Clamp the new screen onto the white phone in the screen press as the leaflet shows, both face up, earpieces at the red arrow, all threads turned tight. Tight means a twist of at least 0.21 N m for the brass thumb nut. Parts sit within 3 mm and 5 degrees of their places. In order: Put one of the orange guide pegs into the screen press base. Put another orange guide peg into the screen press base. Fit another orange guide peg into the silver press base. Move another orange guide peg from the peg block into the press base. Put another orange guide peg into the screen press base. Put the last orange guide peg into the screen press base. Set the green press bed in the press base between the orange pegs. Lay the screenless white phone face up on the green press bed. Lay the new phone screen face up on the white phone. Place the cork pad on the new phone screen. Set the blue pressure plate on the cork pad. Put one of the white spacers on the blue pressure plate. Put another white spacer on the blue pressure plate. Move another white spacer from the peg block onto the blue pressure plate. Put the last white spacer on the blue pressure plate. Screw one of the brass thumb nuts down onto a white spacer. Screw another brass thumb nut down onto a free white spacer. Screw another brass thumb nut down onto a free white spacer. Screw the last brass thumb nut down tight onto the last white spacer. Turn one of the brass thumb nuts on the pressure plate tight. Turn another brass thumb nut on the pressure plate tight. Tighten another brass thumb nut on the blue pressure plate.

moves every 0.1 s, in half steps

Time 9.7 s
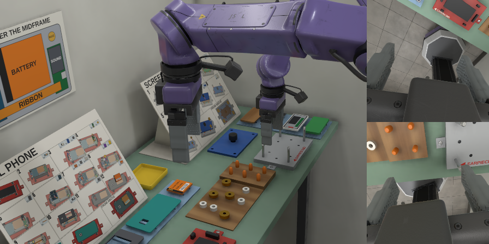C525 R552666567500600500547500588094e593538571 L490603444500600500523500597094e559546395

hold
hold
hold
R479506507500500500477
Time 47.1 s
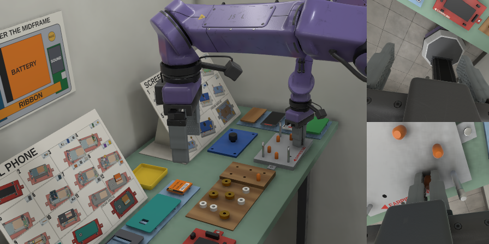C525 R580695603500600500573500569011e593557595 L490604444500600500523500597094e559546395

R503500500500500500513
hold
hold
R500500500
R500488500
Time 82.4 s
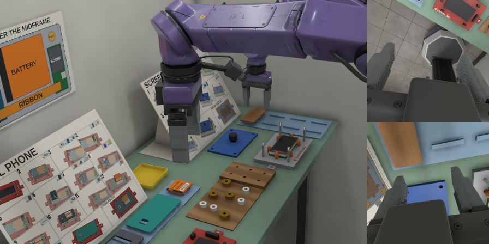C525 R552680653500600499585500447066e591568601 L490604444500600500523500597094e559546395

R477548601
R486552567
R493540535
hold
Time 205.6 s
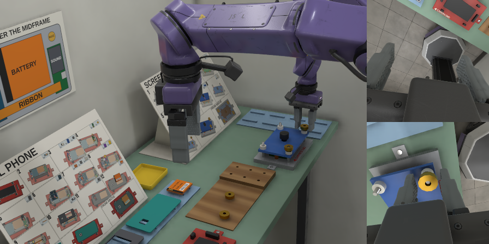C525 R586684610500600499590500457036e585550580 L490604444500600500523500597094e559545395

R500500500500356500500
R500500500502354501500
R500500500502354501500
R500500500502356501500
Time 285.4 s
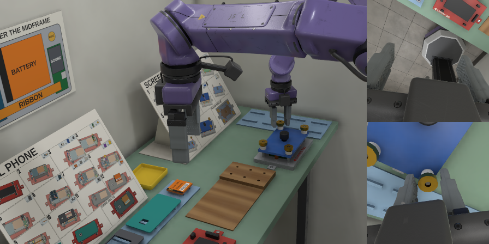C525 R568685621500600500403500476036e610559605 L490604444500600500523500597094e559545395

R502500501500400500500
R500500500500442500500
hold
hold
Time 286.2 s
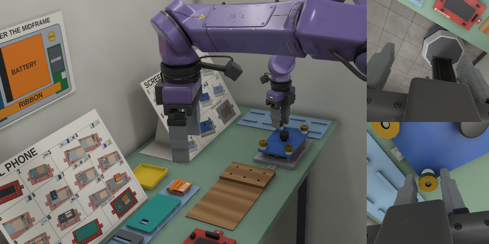C525 R568685621500600500420500440035e615561608 L490604444500600500523500597094e559545395

R500500500500622500500
R500498500500638500500
R500498500500642500500
R500498500500644500500
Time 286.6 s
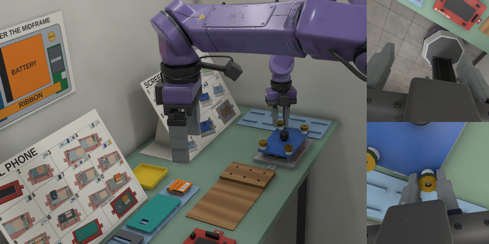C525 R568685621500600499400500505026e607557603 L490604444500600500523500597094e559545395

R500498500500644500500
R500498500500644500500
R500498500500644500500
R500498500500644500500
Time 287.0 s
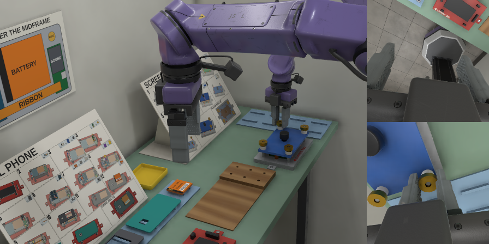C525 R568685621500600500433500574026e599555597 L490604444500600500523500597094e559545395

R500498500500644500500
R500498500500644500500
R500498500500644500500
R500498500500644500500
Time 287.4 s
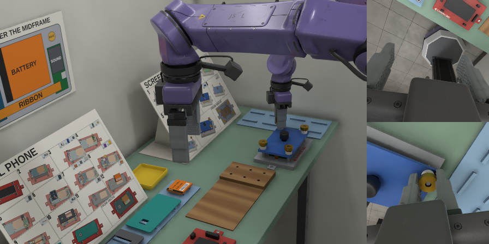C525 R568685621500600500505500600025e592554592 L490604444500600500523500597094e559545395

R500498500500644500500
R500498500500644500500
R498498499499644502500
R498498499499644502500
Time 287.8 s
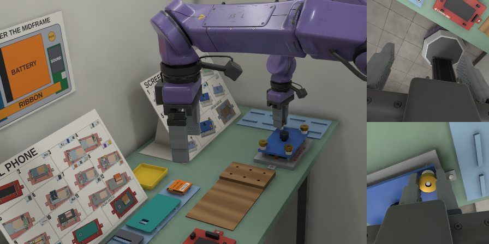C525 R568685621500600500574500567025e586555587 L490604444500600500523500597094e559545395

R498498499499644502500
R498500499499644502500
R498500499499644502500
R498500499499644502500
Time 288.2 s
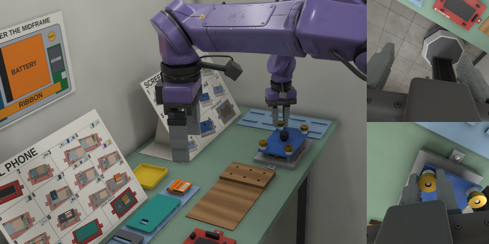C525 R568685621500600500600500495025e580556582 L490603444500600500523500597094e558545395

R498500499499644502500
R498500499500644500500e462518461
R498500499500644500500
R498500499500644500500
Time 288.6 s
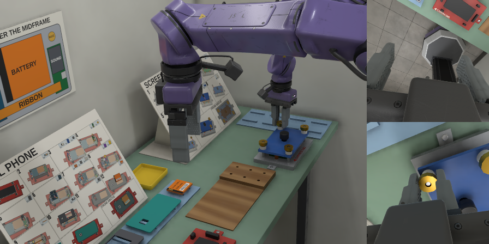C525 R568685621500600500567500426025e575559577 L490603444500600500523500597094e558545395

R498500499500646500500
R498500499500638500500
R498500499500602500500e480514477
hold
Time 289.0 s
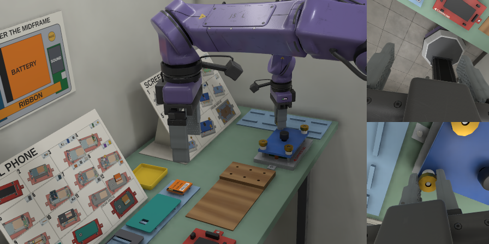C525 R568685621500600500501500400025e571561572 L490603444500600500523500597094e558545395

hold
hold
R498500499500502500500
hold
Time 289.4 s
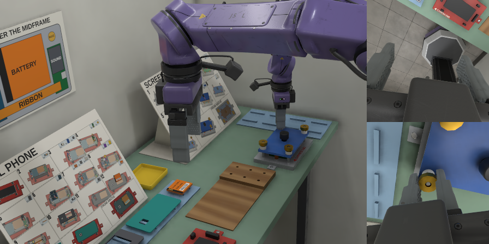C525 R568685621500600500490500401025e570562571 L490603444500600500523500597094e558545395

hold
R500500500500500500500
hold
hold
hold
R500500500500500500500
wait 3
R500500500500500500513
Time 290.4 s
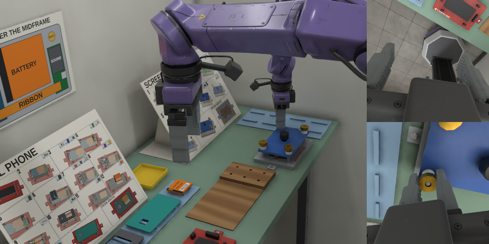C525 R568685621500600500488500401025e570562571 L490604444500600500523500597094e559545395

hold
hold
hold
hold
R500500500500470500500
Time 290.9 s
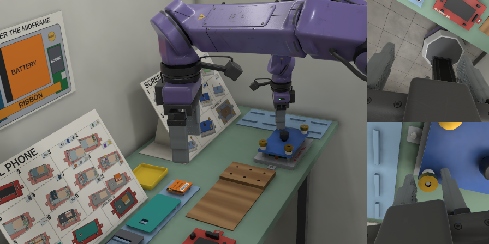C525 R568685621500600500488500401038e570562571 L490604444500600500523500597094e558545395

R498498499500428500500
R498498499500390500500
R498498499500368500500e523484526
R500500500500358500500
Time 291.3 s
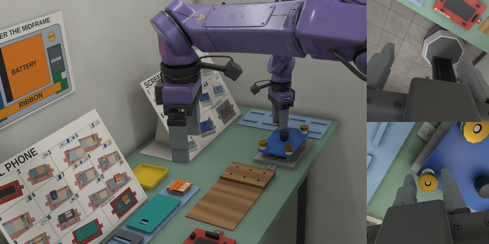C525 R568685621500600500535500406038e573560574 L490604444500600500523500597094e558545395

R500500500500356500500
R499500502500356500500
R500500500500356500500
R500500500500356500500
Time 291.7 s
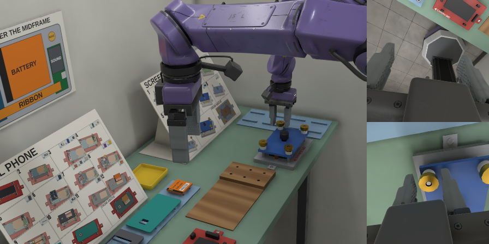C525 R568685621500600500591500458038e578557579 L490604444500600500523500597094e558545395

R500500500502354501500
R500500500503354500500
R500498500501356498500e531490529
R500498500501384498500
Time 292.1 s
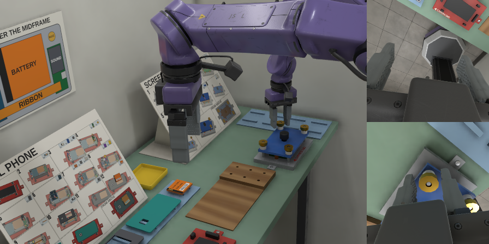C525 R568685621500600500594500535038e583555585 L490603444500600500523500597094e558545395

R500498500500426500500
R500500500500464500500
hold
hold
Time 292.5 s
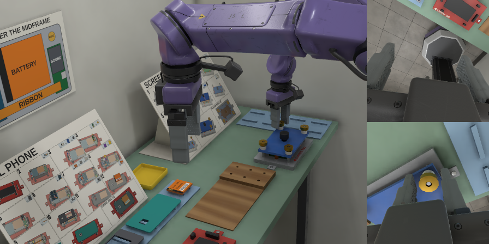C525 R568685621500600500578500563038e586555587 L490604444500600500523500597094e558545395

hold
R500500500500500500462
hold
hold
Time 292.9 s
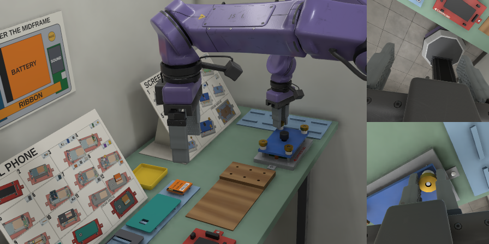C525 R568685621500600500577500563025e586555587 L490604444500600500523500597094e558545395

hold
hold
R500500500500526500500
R500500500500564500500
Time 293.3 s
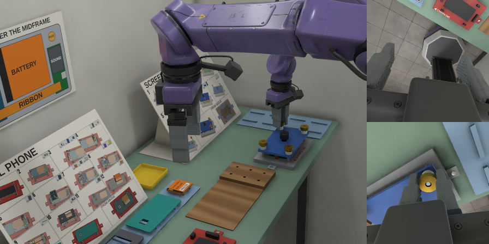C525 R568685621500600500581500559025e585555587 L490604444500600500523500597094e558545395

R498500499499598502500
R498500499499618502500
R498500499499626502500
R498500499499630502500e464514465
